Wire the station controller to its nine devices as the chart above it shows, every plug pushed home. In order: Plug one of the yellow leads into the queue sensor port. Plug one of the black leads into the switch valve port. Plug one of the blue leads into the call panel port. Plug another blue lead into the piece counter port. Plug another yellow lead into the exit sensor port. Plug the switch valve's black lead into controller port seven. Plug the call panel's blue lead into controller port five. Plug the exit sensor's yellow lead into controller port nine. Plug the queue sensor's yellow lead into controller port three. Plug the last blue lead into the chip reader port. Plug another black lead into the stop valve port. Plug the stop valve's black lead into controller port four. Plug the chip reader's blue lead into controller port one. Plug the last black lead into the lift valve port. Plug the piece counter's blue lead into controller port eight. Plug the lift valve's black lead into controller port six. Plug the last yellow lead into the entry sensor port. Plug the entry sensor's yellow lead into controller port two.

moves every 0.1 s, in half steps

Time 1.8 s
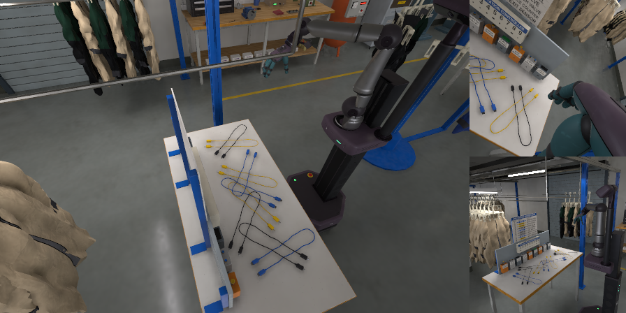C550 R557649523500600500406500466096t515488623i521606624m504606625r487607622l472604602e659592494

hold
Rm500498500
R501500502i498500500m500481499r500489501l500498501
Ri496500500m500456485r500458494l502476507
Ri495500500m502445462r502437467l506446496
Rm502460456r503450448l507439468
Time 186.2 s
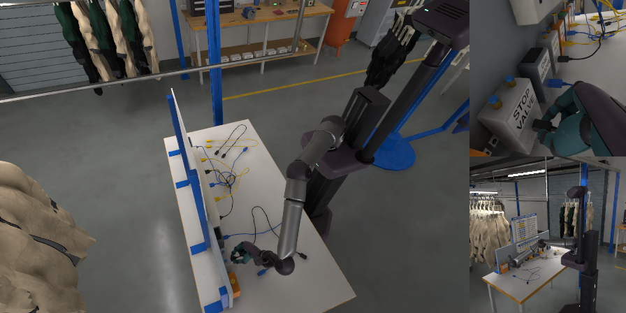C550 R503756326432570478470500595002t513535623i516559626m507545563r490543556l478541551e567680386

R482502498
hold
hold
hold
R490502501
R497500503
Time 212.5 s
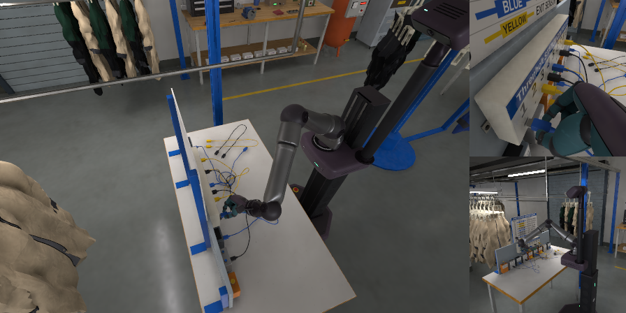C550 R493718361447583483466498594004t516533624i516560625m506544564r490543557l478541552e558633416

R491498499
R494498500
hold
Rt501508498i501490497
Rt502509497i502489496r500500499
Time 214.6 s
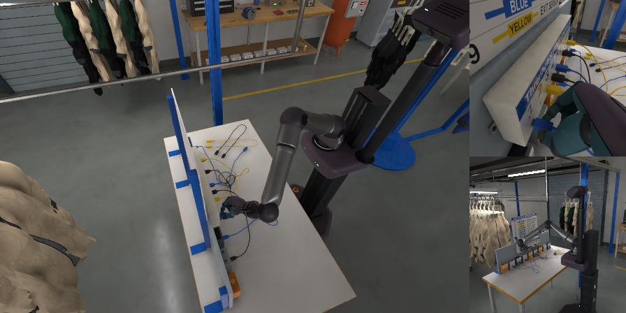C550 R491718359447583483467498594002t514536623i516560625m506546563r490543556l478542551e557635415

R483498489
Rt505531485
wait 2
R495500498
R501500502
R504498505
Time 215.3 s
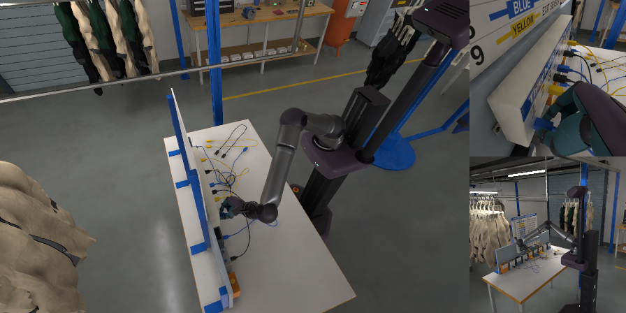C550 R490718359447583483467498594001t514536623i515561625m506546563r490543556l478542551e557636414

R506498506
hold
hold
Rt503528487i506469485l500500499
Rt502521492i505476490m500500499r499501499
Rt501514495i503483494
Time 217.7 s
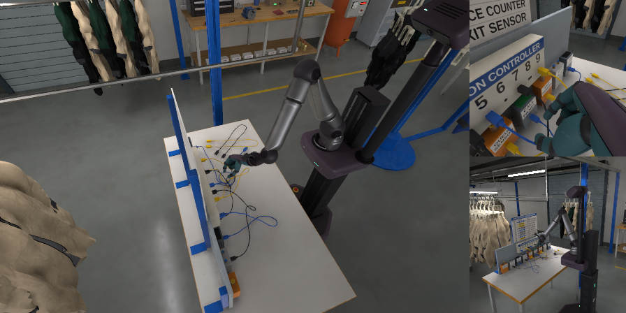C550 R494716414451581467443498582012t515528624i515566625m507543574r490540566l479539559e571608453

R492544668499480498500
R492546666499480498500e502508599
R489548665497480499500
R489550663498480501500
R486552661498480501500
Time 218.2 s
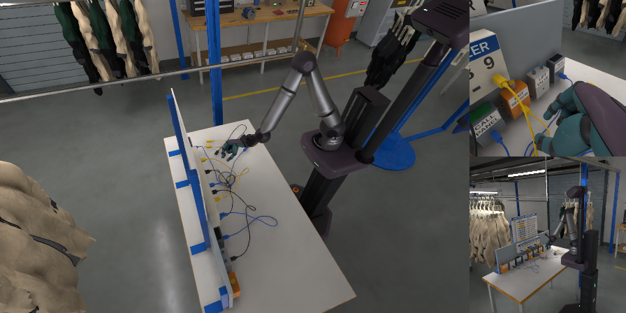C550 R492725446456580460432500574012t515528624i515566625m507543574r490540566l479539559e572609472

R483554660499478503500
R483556658499478503500
R481560659498478501500e533590675
R480564655498478501500
R476566652499478503500
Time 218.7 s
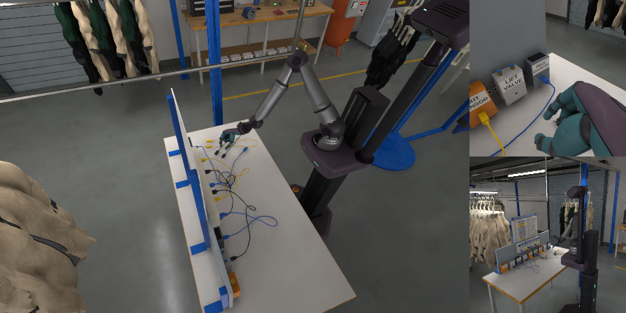C550 R488737477462580453422500563012t515528624i515566625m507543574r490540566l479539559e575624504

R474568640499478503500
R475568625499480503500
R478564594499484503500
R481558562499488503500
R488540532
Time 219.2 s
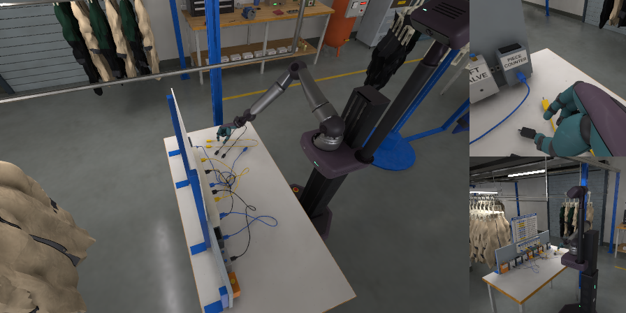C550 R483750499468579447415500552012t515528624i515566625m507543574r490540566l479539559e586649529

hold
hold
hold
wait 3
R501498497
R501498496
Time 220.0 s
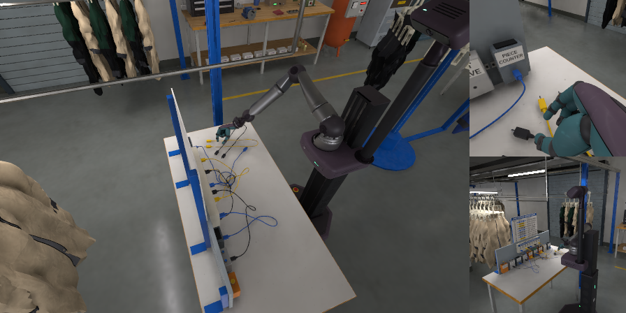C550 R482753501469579447414500551012t515528624i515566625m507543574r490540566l479539559e587654531

R502498493
hold
hold
hold
hold
R496508489t500497500i500503500
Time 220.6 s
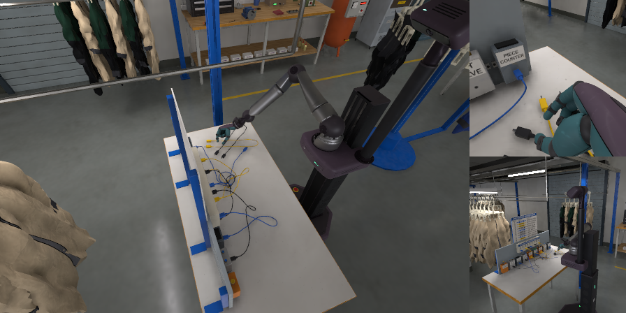C550 R482753500469579447414500551012t515528624i515566625m507543574r490540566l479539559e586654531

R491518480500498500500
R486528471
R482534466
R482538466
R484540465
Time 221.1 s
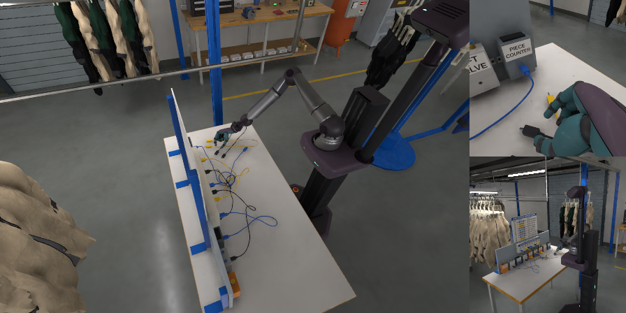C550 R479758495469578446413500550016t515525624i515569625m507543574r490540566l479539559e580657529

R486538473
R490536478
R495528485
R497520491
R500512494500498500500
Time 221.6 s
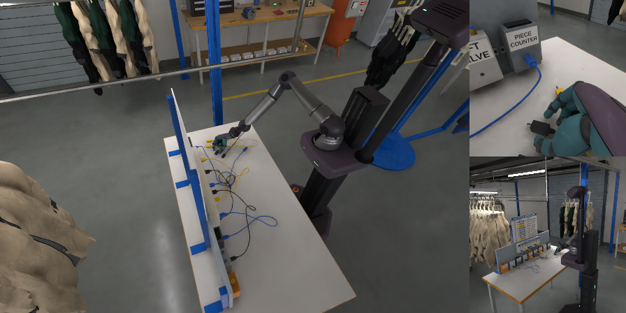C550 R477765491469578446413500550016t515525624i515569625m507543574r490540566l479539559e575662528

hold
hold
hold
hold
Rt500504500i500496500
R502496499
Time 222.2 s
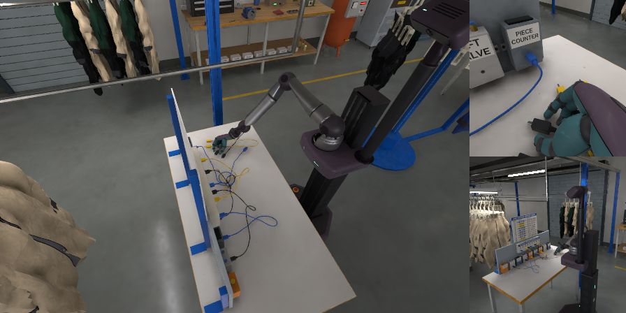C550 R477766491470578446413501549013t515527624i515567625m507543574r490540566l479539559e575663528

Rt500504500
Rt500503500i500496500
Rt500503500i500496500
Rt500503500i500496500
Rt500503500i500496500
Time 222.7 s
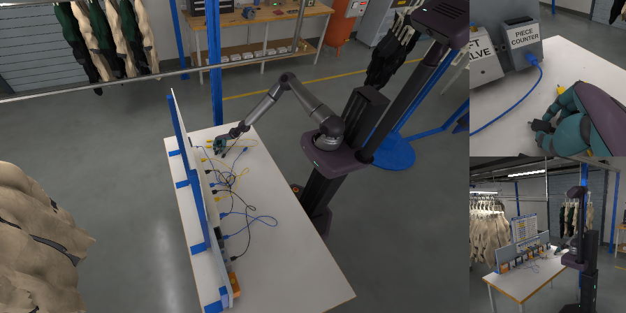C550 R477766491470578446413500549006t515531624i516562625m507543574r490540566l479539559e575663528

Rt499503500i500496500
Rt500499500i500499500
Rt501505498i501495498r500500499l500500499
Rt501511497i502489496m500500497r500500497l500500497
Rt501515495i502486495
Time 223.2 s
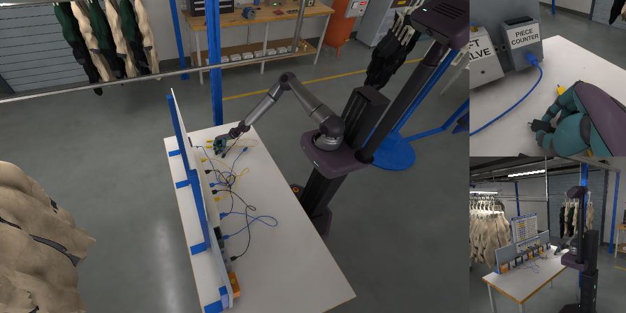C550 R477766491470578446413500549003t515533624i516559625m507543572r490540564l478540557e575663528

Rm500500497r500500497l501500497
Ri502486495m500500497r500500497l501501498
Rm500500497l501501498
Rm500500497r500500497l500500498
Rm500500497l500500498
Rm500500497r500501497l500500498
R502482495500504500500
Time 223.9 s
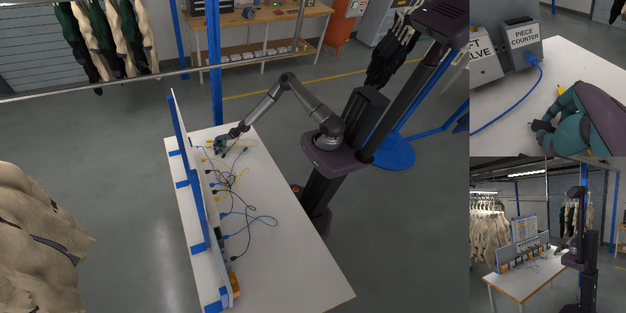C550 R477766491470578446413500549003t515534623i516559625m507544566r490540559l479540553e575663528

R501454491501512502500m500500497r500501498l500501498
R497432473499528503500
R494424453498550501500
R483436434497568503500t502514496m500501499r500501499
R471456423497580503500
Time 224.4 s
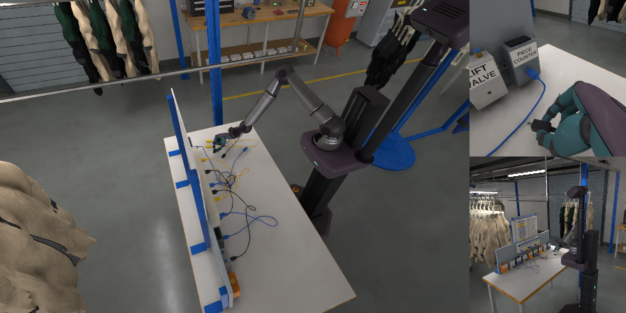C550 R475755485458577452425501567003t515534623i516559625m507544563r490541557l478541551e565645512

R459478423499578504500e394454316
R447496427501570504500r499502499e408492337
R444508437501556502500
R444516447500538500500
R453514463500524500500
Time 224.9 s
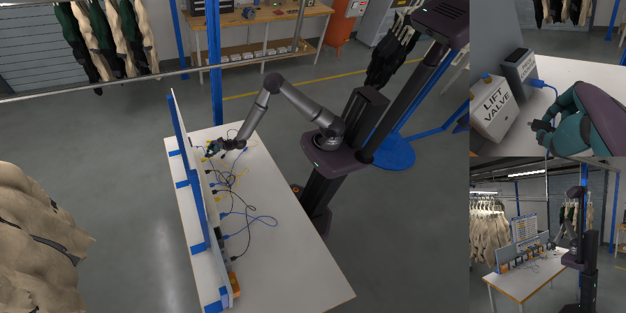C550 R464754473440576474461500592003t515534624i516559625m507545563r490543556l478541551e548641483

R471510478
hold
hold
hold
hold
hold
